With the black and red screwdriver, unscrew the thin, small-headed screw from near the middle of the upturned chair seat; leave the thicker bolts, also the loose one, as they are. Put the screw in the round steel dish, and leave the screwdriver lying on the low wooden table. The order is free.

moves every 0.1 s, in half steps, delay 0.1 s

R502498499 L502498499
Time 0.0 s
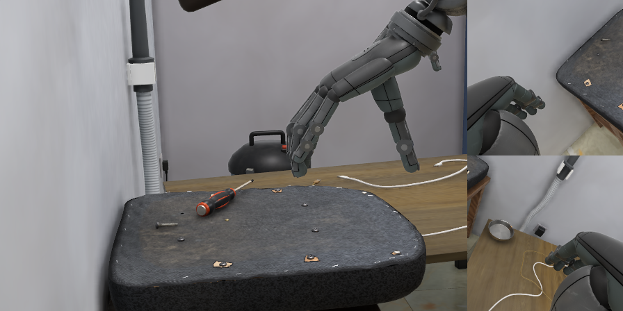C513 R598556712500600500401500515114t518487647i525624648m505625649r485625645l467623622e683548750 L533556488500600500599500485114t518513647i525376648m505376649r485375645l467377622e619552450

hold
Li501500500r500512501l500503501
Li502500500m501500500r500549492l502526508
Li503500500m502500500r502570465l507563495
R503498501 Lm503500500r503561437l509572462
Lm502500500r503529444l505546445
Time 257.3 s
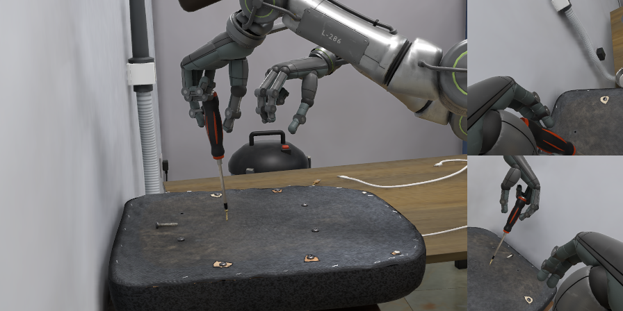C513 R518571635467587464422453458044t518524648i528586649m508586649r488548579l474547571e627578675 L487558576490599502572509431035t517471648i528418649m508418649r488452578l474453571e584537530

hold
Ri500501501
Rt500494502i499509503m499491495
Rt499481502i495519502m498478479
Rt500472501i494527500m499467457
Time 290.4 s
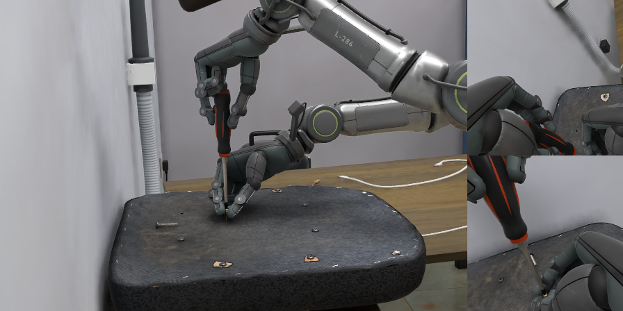C513 R490599578469564430408498538000t519545649i525565649m506553639r488548579l474547570e614558630 L491558579483598494573509432018t518462648i529428648m507425649r488449567l474450560e586545534

R506494509m501503449
Ri497504500m501505477
R507498506i499502500
Ri499501500m500499501
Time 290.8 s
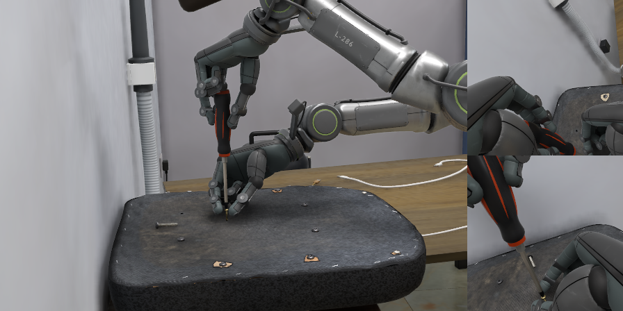C513 R490599579469564430408497538003t518541648i519571649m507554586r488548579l474547570e614559630 L491558579483598494573509432018t518462648i529428648m507425649r488449567l474450560e586545534

Rm500499501
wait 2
Rt500502500i500497500
Rt500504500i500496500
Ri500495500
Rt500503500i500495500
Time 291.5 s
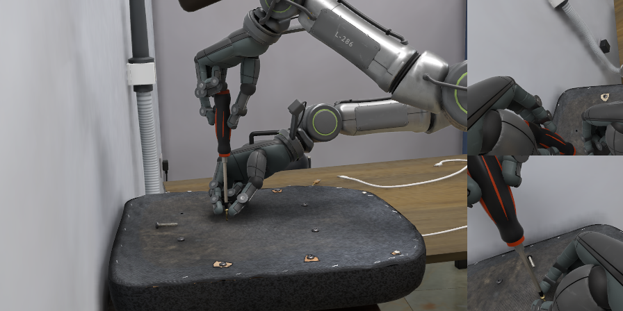C513 R490599579469564430408497538000t518542648i519569649m507552588r488548579l474547570e614559630 L491558579483598494573509432018t518462648i529428648m507425649r488449567l474450560e586545534

Rt500503500i500495500
Rt500499500i500497500
Rt501503499i501496498m500500499r500500499
Rt501507497i502492496m500500496r500500497l501500497
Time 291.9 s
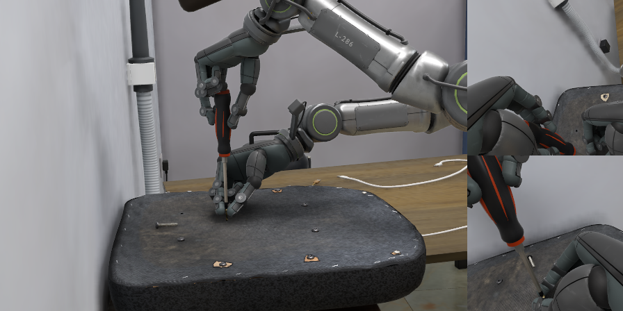C513 R490599579469564430408497538000t518544648i519565650m507552588r488548579l474547570e614559630 L491558579483598494573509432018t518462648i529428648m507425649r488449567l474450560e586545534

Rt501509497i502491496r500500496
Ri501491497m500500496
Rt500509497i501490496m500500496r500500497l501501497
Rt500510497i501488496r500500497
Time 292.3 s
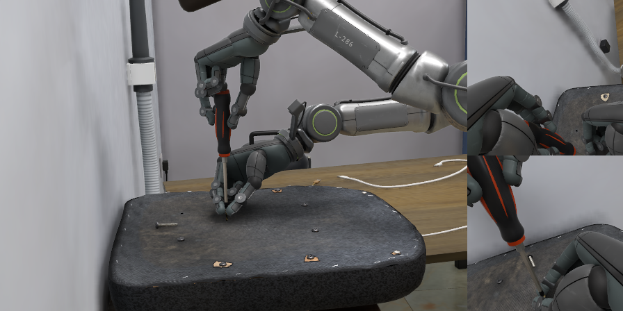C513 R490599579469564430408497538000t519546647i520564649m507552584r489548575l475547568e614559630 L491558579483598494573509432018t518462648i529428648m507425649r488449567l474450560e586545534

Rt500511497i502488496m500500496r500500497l500501497
Rm500500496r500500497l500500497
Rm500500503
Rm500500503
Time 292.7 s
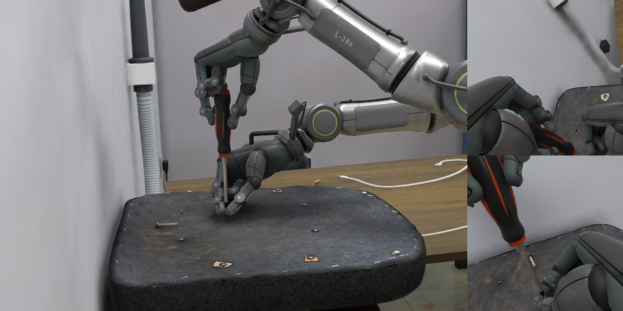C513 R490599579469564430408497538000t518547647i519564649m507552580r489548572l475548564e614559630 L491558579483598494573509432018t518462648i529428648m507425649r488449567l474450560e586545534

hold
Rm500500503
hold
Rm500500503
Rm500501503
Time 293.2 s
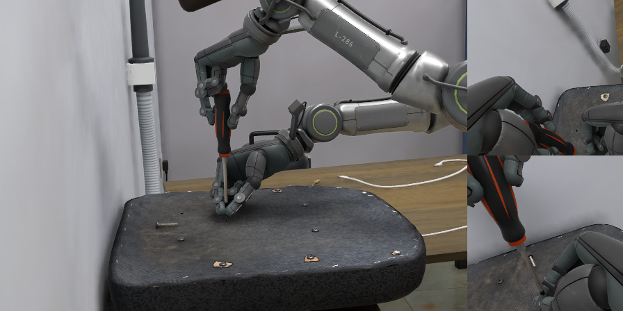C513 R490599579469564430408497538000t518547647i519564649m507552585r489548570l475548563e614559630 L491558579483598494573509432018t518462648i529428648m507425649r488449567l474450560e586545534

hold
Lt503475491i498508497
hold
hold
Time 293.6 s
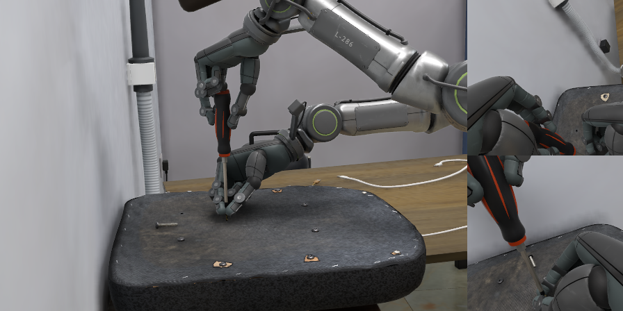C513 R490599579469564430408497538000t518547647i519564649m507553587r489548570l475548563e614559630 L491558579483598494573509432018t518462648i529428648m507425649r488449567l474450560e586545534

L503500501500498500500
Lt503474491i498509497m499517493
hold
L503502501500498500500
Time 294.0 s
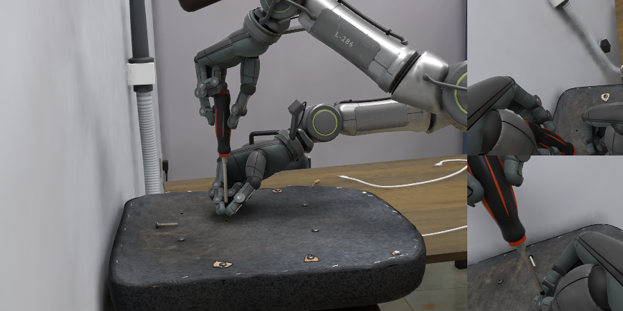C513 R490599579469564430408497538000t518547647i519564649m507553587r489548570l475548563e614559630 L491558579483598494574509433018t518462648i528428648m507425649r488449567l474450560e586545534

hold
L503502501500496500500
hold
hold
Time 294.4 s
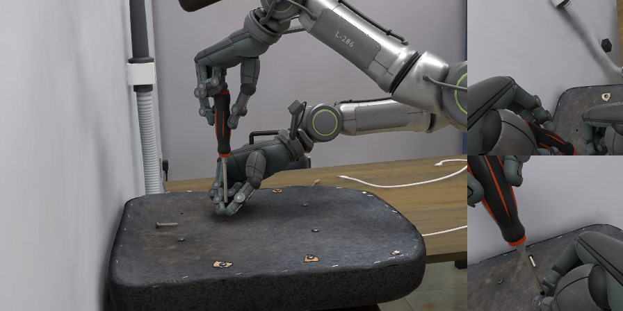C513 R490599579469564430408497538000t518547647i519564649m507553587r489548570l475548563e614559630 L491558579483598493575509434018t518462648i528428648m506425649r488449567l474450560e586545534

L503502501500498500500
hold
L503502501500496500500
hold
hold
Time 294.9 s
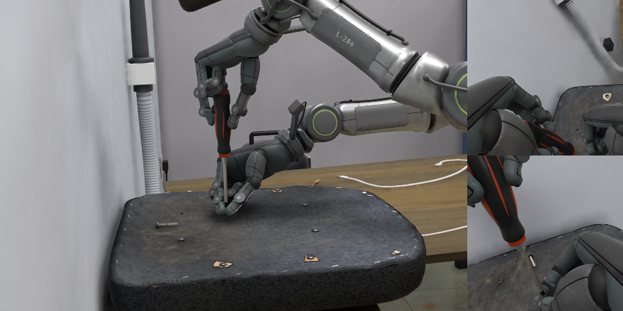C513 R490599579469564430408497538000t518547647i519564649m507553587r489548570l475548563e614559630 L491558579483598493576509435018t518462648i528428648m506425649r488449567l474450560e586545535

L503502501500498500500
L503502501500496500500
Lt502475491
hold
L503502503500498500500
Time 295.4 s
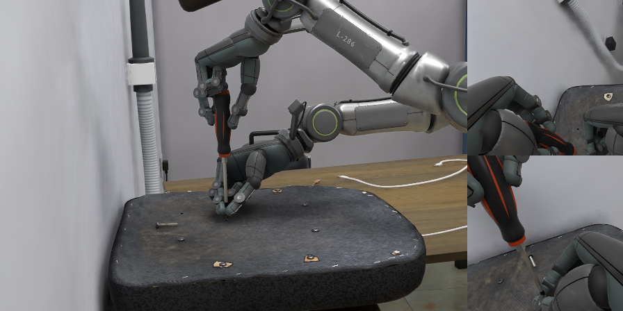C513 R490599579469564430408497538000t518547647i519564649m507553587r489548570l475548563e614559630 L491558579483598493577509437018t518462648i528428648m506425649r488449567l474450560e586545535

hold
L503502503500496500500
hold
hold
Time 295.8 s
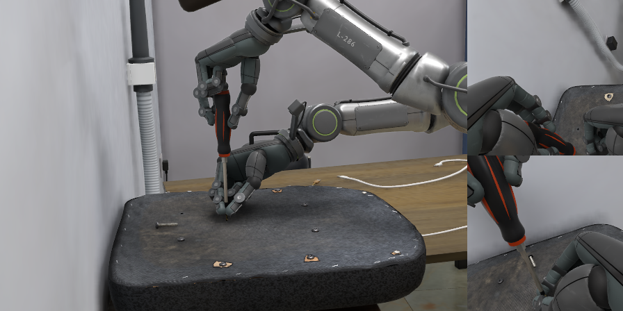C513 R490599579469564430408497538000t518547647i519564649m507553587r489548570l475548563e614559630 L491558579483598493578509437018t517462648i528428648m506425649r488449567l474450560e587546535

L503504501500498500500
L503504501500496500500
hold
hold
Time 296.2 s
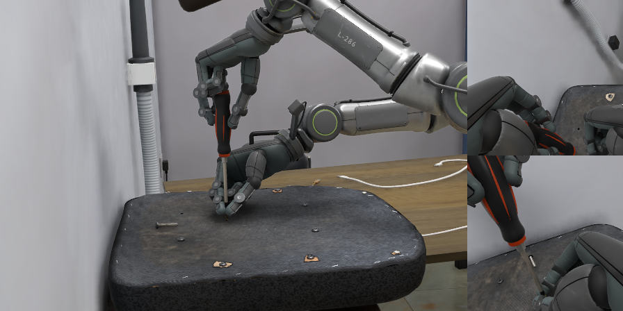C513 R490599579469564430408497538000t518547647i519564649m507553587r489548570l475548563e614559630 L491558579483598493579509439018t517462648i528428648m506425649r488449567l474450560e587546535

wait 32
Rm500498500
Rm500501503
hold
Rm500501503
Rm500500502
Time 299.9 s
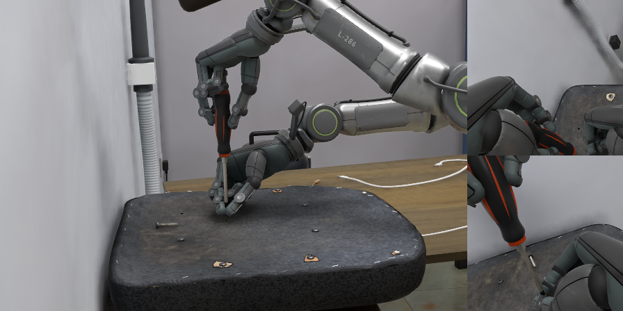C513 R490599579469564430408497538000t518547647i519564649m507553590r489548570l475548563e614559630 L491558579483598493579509439018t517462648i528428648m506425649r488449567l474450560e587546536

hold
Rm500499502
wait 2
Rm500497500
Rm500499502
hold
Rm500500503
hold
Rm500500502
Rm500500502
hold
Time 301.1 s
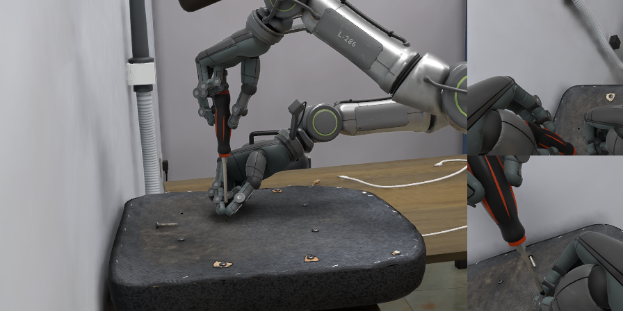C513 R490599579469564430408497538000t518547647i519564649m507551597r489548570l475548563e614559630 L491558579483598493579509439018t517462648i528428648m506425649r488449567l474450560e587546536

hold
Rm500498500
Rm500499502
hold
Rm500500502
Rm500500502 Li499508498m500518492
hold
Rm499500502
hold
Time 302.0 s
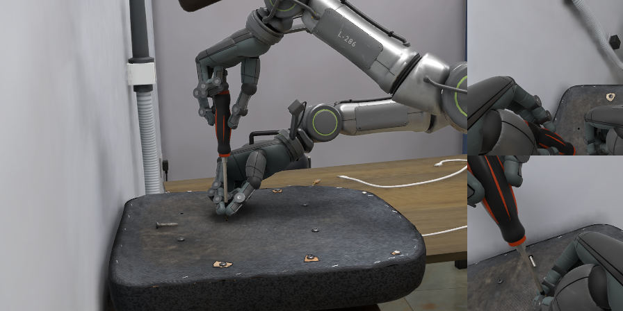C513 R490599579469564430408497538000t518547647i519564649m507549601r489548570l475548563e614559630 L491558579483598493579509439018t517462648i528428649m507425649r488449567l474450560e587546536

hold
Rm500499501
Rm500502504
hold
Rm500502504
Rm500502504
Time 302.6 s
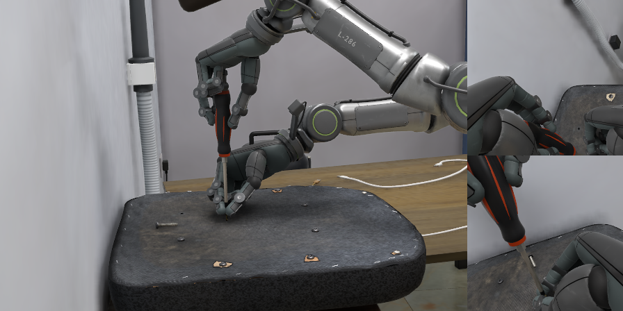C513 R490599579469564430408497538000t518547647i519564649m506550605r489548570l475548563e614559630 L491558579483598493579509439018t517462648i528428649m507425649r488449567l474450560e587546536

Rm500502504
Rm500502504
Rm500503504
Rm500503504
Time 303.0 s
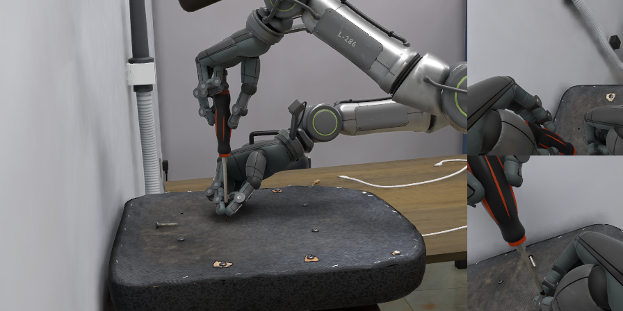C513 R490599579469564430408497538000t518547647i520564649m506552609r489548570l475548563e614559630 L491558579483598493579509439018t517462648i528428649m507425649r488449567l474450560e587546536

hold
hold
Rm500497500
hold
hold
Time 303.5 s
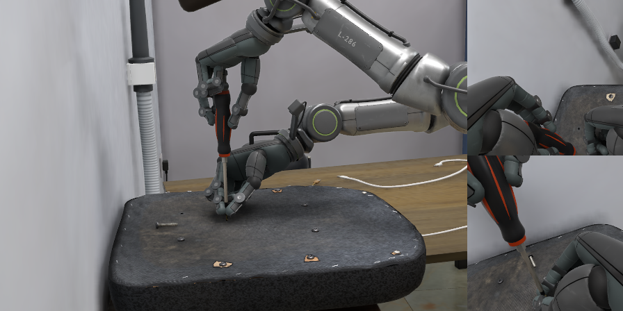C513 R490599579469564430408497538000t518547647i520564649m507555613r489548570l475548563e614559630 L491558579483598493579509439018t517462648i528428649m507425649r488449567l474450560e587546536

Rm500497500
Rm500497500
Rm500497500
hold
hold
hold
Rm500498500
hold
hold
Rm500498501
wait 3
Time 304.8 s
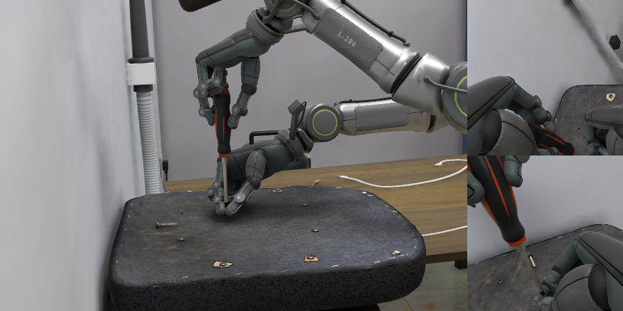C513 R490599579469564430408497538000t519547647i520564649m506548615r489548570l475548563e614559630 L491558579483598493579509439018t517462648i528428649m507425649r488449567l474450560e587546536

hold
hold
Rm500499501
hold
hold
Rm500499501
hold
Lt504476492m499517492
hold
hold
hold
Rm500500502
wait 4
Lt503475491
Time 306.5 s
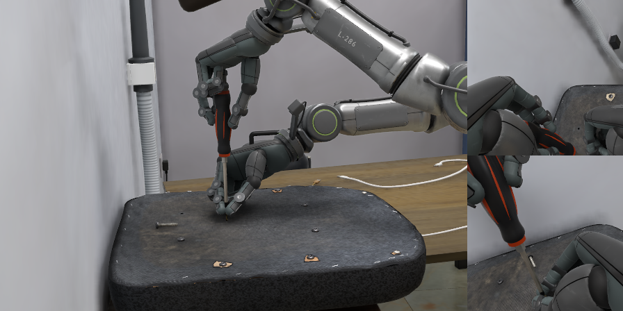C513 R490599579469564430408497538000t519547647i520564649m506548616r489548570l475548563e614559630 L491558579483598493579509439018t517462648i528428649m506425649r488449567l474450560e587546536

hold
hold
hold
Rm500499501
hold
hold
Rm500499501
hold
Rm500499501
hold
hold
hold
Rm500499501
hold
hold
Rm500499501
hold
hold
hold
hold
hold
Rm500500502
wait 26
Rt500496499i500500501m500500502
Rt501498499i500501500
Rt501498499i500499500
Rt501495500m500501502
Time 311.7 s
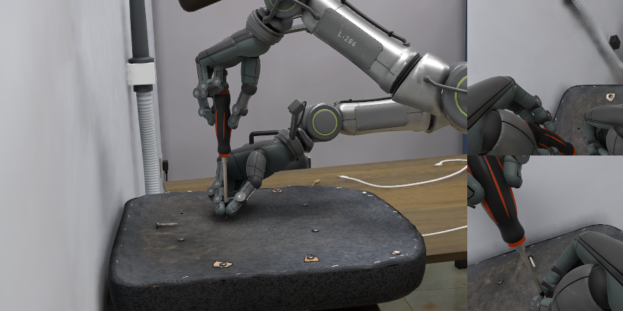C513 R490599579469564430408497538000t521545647i519565650m506548621r489548570l475548563e614559630 L491558579483598493579509439018t517462648i528428649m506425649r488449567l474450560e587546536

Rt500493500i500498499m500501502
Rt499494501
Rt498498501m500501502
Rm500500502
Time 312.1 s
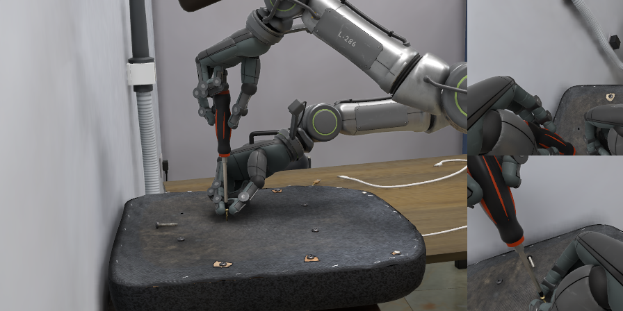C513 R490599579469564430408497538000t521539647i519565650m506549623r489548570l475548563e614559630 L491558579483598492579509439018t517462648i528428649m506425649r488449567l474450560e587546536

Lt502475491i498509497
Rt500501500m500500502
Rm500501502
Rm500501502
Rm500501502
hold
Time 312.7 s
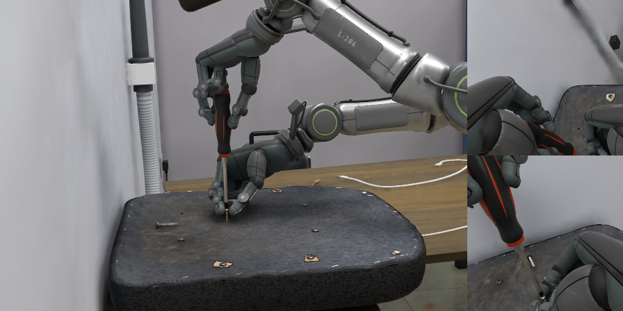C513 R490599579469564430408497538000t520539647i519565649m506550627r489548570l475548563e614559630 L491558579483598493579509439018t517462648i528428649m506425649r488449567l474450560e587546536

Rm500501502
Rm500501502
Rm500501502
Rm499501502
Rm499501502
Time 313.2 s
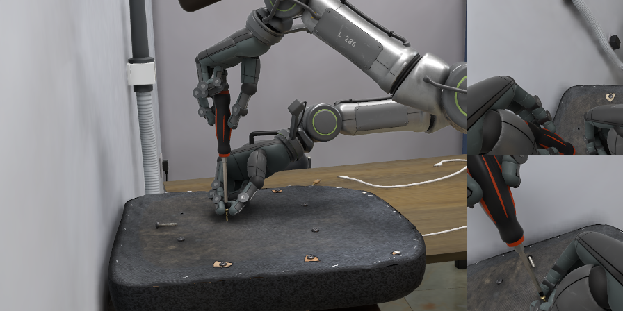C513 R490599579469564430408497538001t520539647i519565649m506551629r489548570l475548563e614559630 L491558579483598493579509439018t517462648i528428649m506425649r488449567l474450560e587546536

Rm500501502
hold
Rt499499500m501502503
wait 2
Rt499499501m501502503
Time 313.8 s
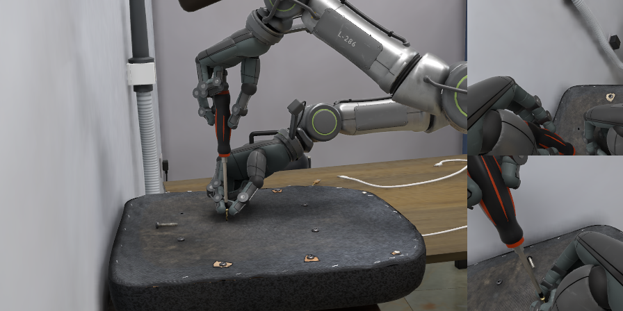C513 R490599579469564430408497538000t518538648i521562649m506550631r489548570l475548563e614559630 L491558579483598493579509439018t517462648i528428649m506425649r488449567l474450560e587546536

hold
R509498501
Rm501503503
R509498501
R509498501
hold
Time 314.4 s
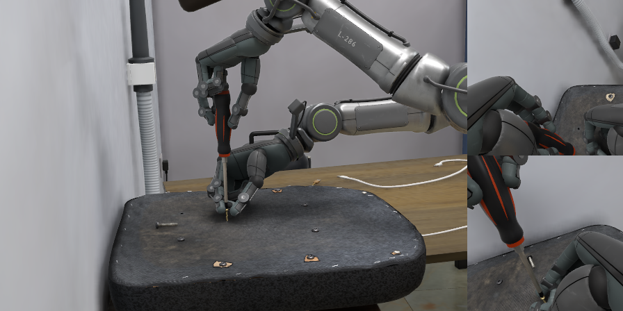C513 R490598579469564430408497538002t518538648i521564649m506551632r489548570l475548563e614559630 L491558579483598493579509439018t517462648i528428649m506425649r488449567l474450560e587546536

hold
R509498501
hold
hold
Rm500502502
